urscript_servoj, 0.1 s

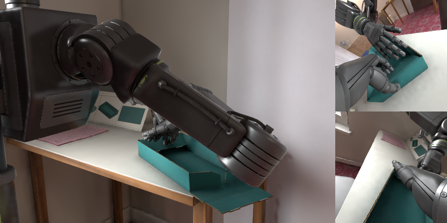R joints 22 53 -36 127 -102 69 172, 357 -122 789, -24 12 -96, 44 90 0, 25, tips 46 87 62, 22 121 82, 3 128 86, -14 122 82, -33 103 71. L joints 75 16 -89 76 113 -65 -68, 469 -58 784, -2 -4 -100, 48 88 -4, 36, tips 13 -15 105, 17 -63 105, 3 -64 105, -11 -63 102, -23 -65 92. Torso joints 620. Base. Camera -332 -597 1082, 82 53 -20, 54 -84 -1
servoj([0.3923, 0.9256, -0.6364, 2.2132, -1.7755, 1.2056, 2.9975]) # right
rq_move(177) # right
set_thumb([0.046, 0.087, 0.062]) # right
set_index([0.022, 0.121, 0.082]) # right
set_middle([0.003, 0.128, 0.086]) # right
set_ring([-0.014, 0.122, 0.082]) # right
set_little([-0.033, 0.103, 0.071]) # right
servoj([1.3009, 0.2758, -1.5567, 1.3232, 1.9690, -1.1263, -1.1936]) # left
rq_move(142) # left
set_thumb([0.013, -0.015, 0.105]) # left
set_index([0.017, -0.063, 0.105]) # left
set_middle([0.003, -0.064, 0.105]) # left
set_ring([-0.011, -0.063, 0.102]) # left
set_little([-0.023, -0.065, 0.092]) # left
set_torso([0.620])
set_base([0.000, 0.000, 0.0000])

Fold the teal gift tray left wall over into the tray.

servoj([0.4196, 0.9580, -0.6197, 2.2492, -1.7811, 1.2211, 2.9789]) # right
set_thumb([0.047, 0.087, 0.062]) # right
servoj([1.3054, 0.2704, -1.5664, 1.3187, 1.9577, -1.1300, -1.1846]) # left
rq_move(152) # left
set_thumb([0.013, -0.017, 0.105]) # left
set_index([0.017, -0.062, 0.105]) # left
set_middle([0.003, -0.063, 0.105]) # left
set_little([-0.023, -0.063, 0.092]) # left
